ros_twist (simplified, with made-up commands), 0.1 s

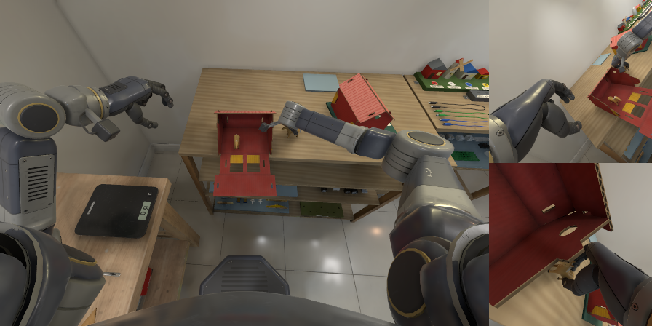R 647 -207 901, 3 -43 -90, 100 8 0, 18, tips 15 29 124, 24 62 126, 6 63 125, -10 41 57, -22 41 52. L 469 214 1159, 33 -19 -93, -80 47 -38, 48, tips 15 -16 125, 24 -78 126, 7 -79 125, -10 -40 66, -21 -39 60. Base. Head 0 58. Camera 103 1 1509, 53 0 -85, 0 -100 0

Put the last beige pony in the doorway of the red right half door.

right_twist: {linear: {x: -0.004, y: 0.027, z: 0.188}, angular: {x: 0.00, y: 0.00, z: 0.05}}
right_gripper: {position: 0.003}
right_thumb: {thumb_x: 0.000, thumb_y: 0.000, thumb_z: 0.000}
right_index: {index_x: 0.000, index_y: 0.000, index_z: 0.000}
right_middle: {middle_x: 0.000, middle_y: 0.000, middle_z: 0.000}
right_ring: {ring_x: 0.000, ring_y: 0.000, ring_z: 0.000}
right_little: {little_x: -0.004, little_y: 0.013, little_z: -0.012}
left_twist: {linear: {x: 0.000, y: 0.000, z: 0.000}, angular: {x: 0.00, y: 0.00, z: 0.00}}
left_gripper: {position: 0.048}
left_thumb: {thumb_x: 0.000, thumb_y: 0.000, thumb_z: 0.000}
left_index: {index_x: 0.000, index_y: 0.000, index_z: 0.000}
left_middle: {middle_x: 0.000, middle_y: 0.000, middle_z: 0.000}
left_ring: {ring_x: 0.000, ring_y: 0.000, ring_z: 0.000}
left_little: {little_x: 0.000, little_y: 0.000, little_z: 0.000}
cmd_vel: {linear: {x: 0.000, y: 0.000}, angular: {z: 0.00}}
head: {pan: 0.00, tilt: 0.00}
